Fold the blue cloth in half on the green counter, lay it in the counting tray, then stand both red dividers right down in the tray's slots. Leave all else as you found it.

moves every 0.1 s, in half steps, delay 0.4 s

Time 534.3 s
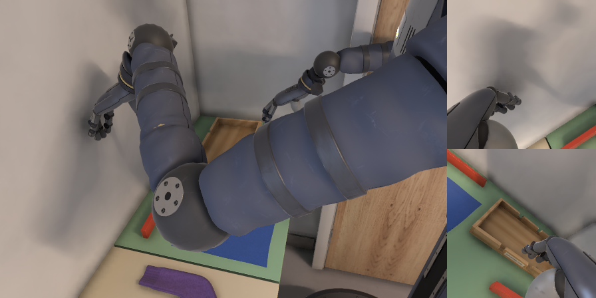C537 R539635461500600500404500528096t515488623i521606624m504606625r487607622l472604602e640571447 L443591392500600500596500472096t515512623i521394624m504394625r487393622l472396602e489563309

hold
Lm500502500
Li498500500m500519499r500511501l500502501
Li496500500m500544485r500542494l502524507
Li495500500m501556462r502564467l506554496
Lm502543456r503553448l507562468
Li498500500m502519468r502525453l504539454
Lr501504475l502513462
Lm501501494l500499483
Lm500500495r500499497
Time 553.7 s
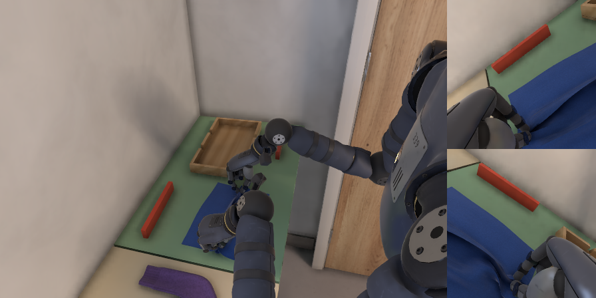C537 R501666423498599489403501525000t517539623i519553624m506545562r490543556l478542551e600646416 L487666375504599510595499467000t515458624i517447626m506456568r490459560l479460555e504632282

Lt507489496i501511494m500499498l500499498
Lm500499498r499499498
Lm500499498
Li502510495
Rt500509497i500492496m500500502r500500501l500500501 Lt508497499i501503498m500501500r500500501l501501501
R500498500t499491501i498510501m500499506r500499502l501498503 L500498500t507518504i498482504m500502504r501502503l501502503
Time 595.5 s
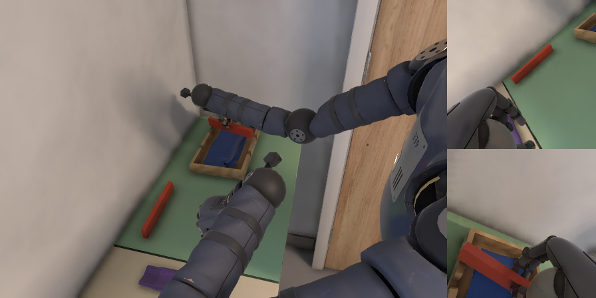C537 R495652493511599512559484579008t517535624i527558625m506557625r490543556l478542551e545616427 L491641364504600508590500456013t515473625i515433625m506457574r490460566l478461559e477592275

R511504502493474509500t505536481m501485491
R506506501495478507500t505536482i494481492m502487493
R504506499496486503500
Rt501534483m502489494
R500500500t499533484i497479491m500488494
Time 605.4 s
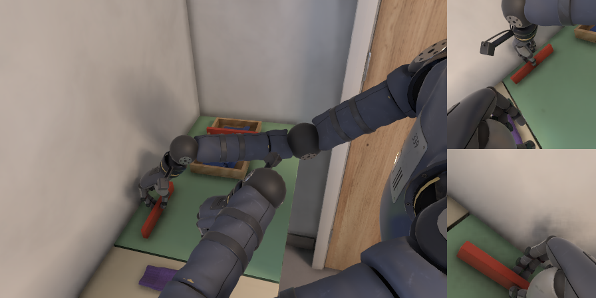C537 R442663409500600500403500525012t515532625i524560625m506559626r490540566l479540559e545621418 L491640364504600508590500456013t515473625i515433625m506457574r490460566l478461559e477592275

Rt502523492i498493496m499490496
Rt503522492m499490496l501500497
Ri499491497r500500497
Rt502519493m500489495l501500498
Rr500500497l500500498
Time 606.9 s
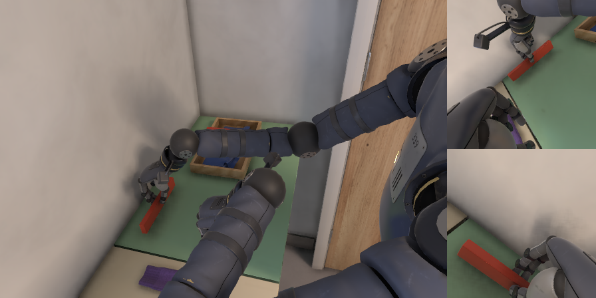C537 R443657409500600500403500525009t515534624i524558625m506557625r491540558l479541553e545621419 L491641364504600508590500456013t515473625i515433625m506457574r490460566l478461559e477592275

R561500583500562498500
R561502583500564500500r500502499
R563502582500564500500
R563500582500562498500
R563502584502562498500
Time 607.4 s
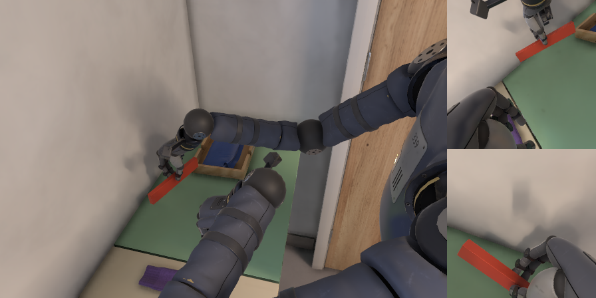C537 R456648423500600500420500560009t515534624i524558625m506557625r490541556l478541551e551623425 L491641364504600508590500456013t515473625i515433625m506457574r490460566l478461559e477592275

R561502583502564498500e515500516
R561502583500564498500
R561500585500562500500
R561502581502560500500
R553506570502554498500
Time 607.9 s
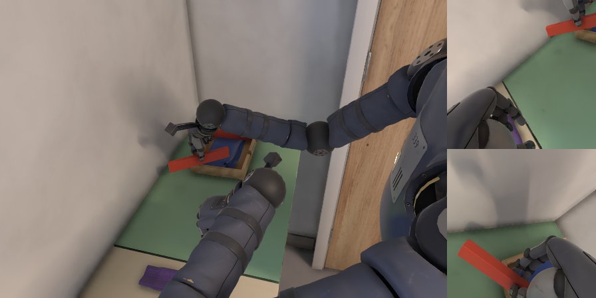C537 R473648445500600499467500594009t515534624i524558625m506557625r490543556l478541551e557627428 L491640364504600508590500456013t515473625i515433625m506457574r490460566l478461559e477592275

R542510554500544498500
R524520530500524498500
R510526512502508500500
R502518502
R500506500
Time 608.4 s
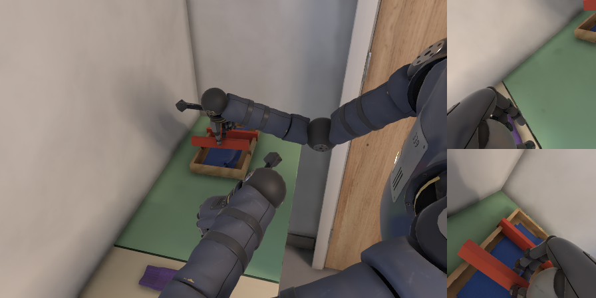C537 R488649466500600499521501598009t515534624i524558625m506557625r490543556l478541551e560626432 L491640364504600508590500456013t515473625i515433625m506457574r490460566l478461559e477592275

hold
hold
R500504498504496497500
R498510498506494497500
R500516498504496497500t501519493m500488494
R500518498
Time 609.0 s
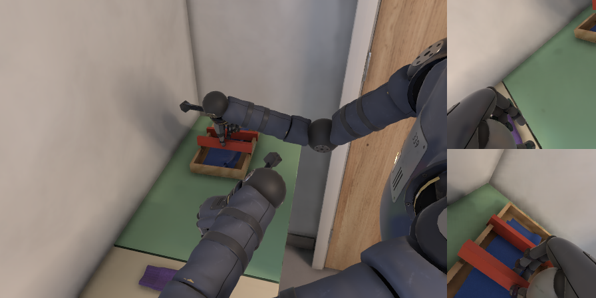C537 R491653469500600500527500596009t515534624i524558625m506557625r490543556l478541551e561627431 L491640364504600508590500456013t515473625i515433625m506457574r490460566l478461559e477592275

R500514498
R500508498
hold
hold
R500510498t502528488i497486494m497484492
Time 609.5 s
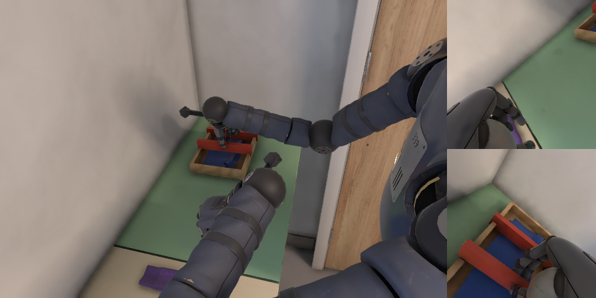C537 R491656469502600503525497597009t515534624i524558625m507557625r490543556l478541551e561628431 L491640364504600508590500456013t515473625i515433625m506457574r490460566l478461559e477592275

R500514498t503536483i496482492m497481490
R500524498t504536482m498480489
R502534498
R500540498e508506499
R500540498
R500532498t505537481m497482491
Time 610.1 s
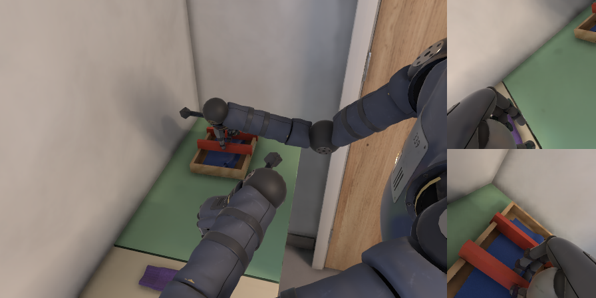C537 R490656469501600503525497597008t515534624i524557625m504557624r490543556l478541551e561628431 L491640363504600508590500456013t515473625i515433625m506457574r490460566l478461559e477592275

hold
hold
hold
R500516498t504535483i497484493m495484492
R500508498t503531486i497486494m495485493
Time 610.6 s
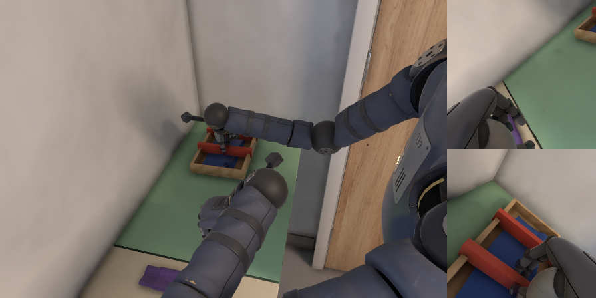C537 R491660469500600504525496597008t515535624i523557625m508557624r490543556l478541551e562628431 L491640363504600508590500456013t515473625i515433625m506457574r490460566l478461559e477592275

R500498498t503528488i498487495m496486494
R502492498t503526489i498488495m499487494
R502490498t503524490
Rt502524491i498488496m499487494
Rt502523491i499489496m498488494
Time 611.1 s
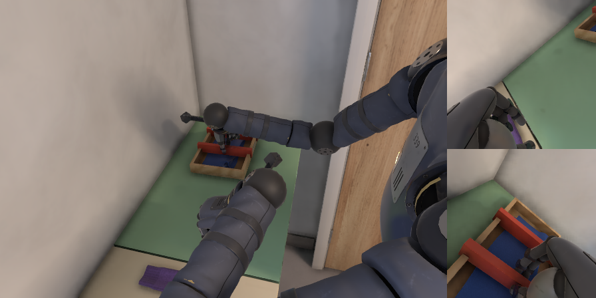C537 R490660469501600503525497597008t515535624i523558625m506557625r490543556l478541551e562628431 L491641364504600508590500456013t515473625i515433625m506457574r490460566l478461559e477592275

Rt502522491
Rt501517494i499492497m499491496
R500502500t500506499i499497499m500497499
R500506500t500499500i499501500m501501500
Rt500498500i499502500m501502500
R502498498t500498499i500504500m501504500
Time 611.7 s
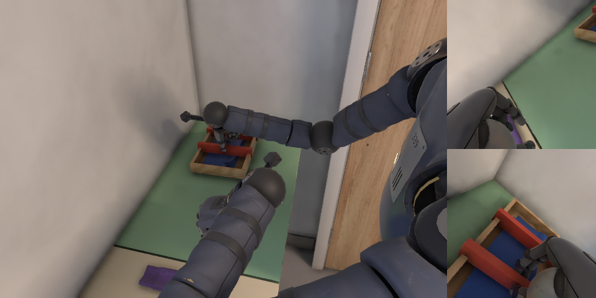C537 R491659469502600503525497597009t515534624i524558625m507558626r490543556l478541551e562628431 L491640364504600508590500456013t515473625i515433625m506457574r490460566l478461559e477592275

R502480500t500497500i500504500m500504500
R502454498502498500500t500490500i500511500m499512500r500498504l500500503
R512434488506492499500t500485500i500516500m499517499l500499503
R525426469510482498500r500498507l501498506e518512499
R546426449516470499500m499508500r500500504l500499504e533544458
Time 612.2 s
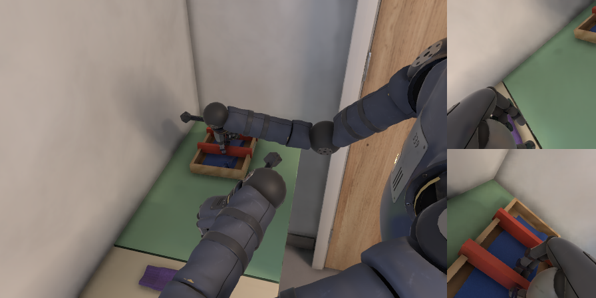C537 R490660469501600503525497597014t515531624i523560625m508560626r490543556l478541551e562628431 L491640364504600508590500456013t515473625i515433625m506457574r490460566l478461559e477592275

R562432436520462499500r500500502l500500503e548560435
R559450443518468499500r500500502l500500502e546548449
R540466461514478498500e534528472
R519484480508488499500r500500502
Rr500500502l500500501
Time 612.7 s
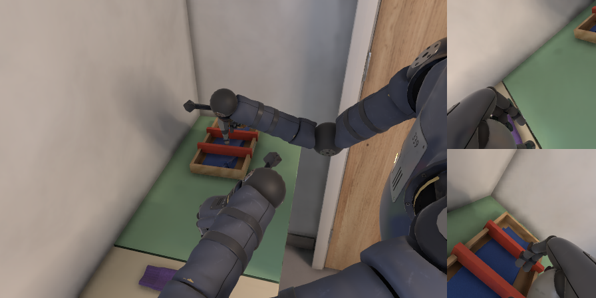C537 R496643463501599511511489599046t515517624i523577625m507578625r490541562l479540556e566632429 L491641364504600508590500456013t515473625i515433625m506457574r490460566l478461559e477592275

hold
hold
Rr500499501l501499501
hold
hold
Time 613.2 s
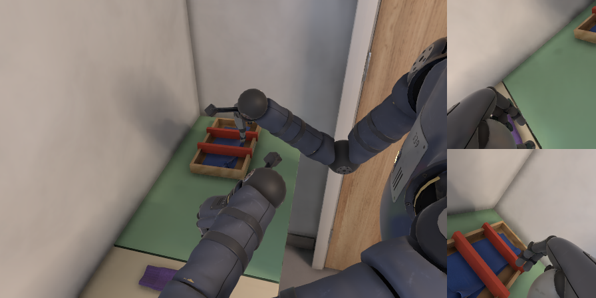C537 R505635454498598521493479598047t515516624i523578625m506578626r490541565l478540558e573639421 L491640364504600508590500456013t515473625i515433625m506457574r490460566l478461559e477592275

hold
hold
hold
hold
hold
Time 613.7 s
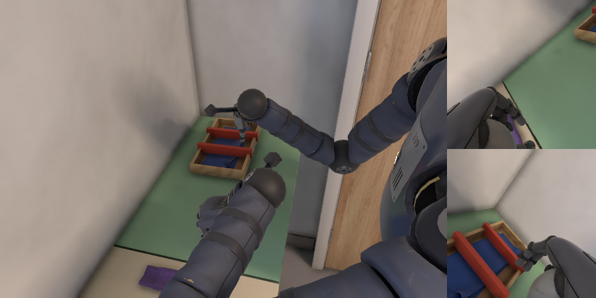C537 R505635454498598521494479598047t515516624i523578625m506578626r490540566l479539560e573639421 L491640364504600508590500456013t515473625i515433625m506457574r490460566l478461559e477592275

hold
hold
hold
hold
hold
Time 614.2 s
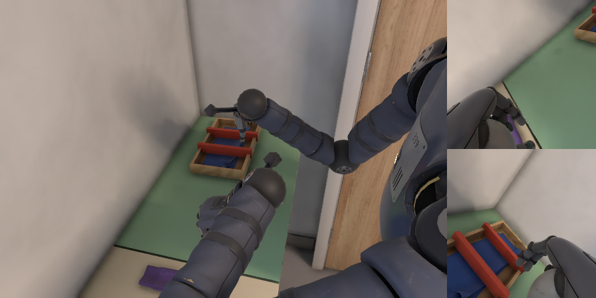C537 R505635454498598521494479598047t515516624i523578625m506578626r490540566l479539560e573639421 L491640364504600508590500456013t515473625i515433625m506457574r490460566l478461559e477592275

done
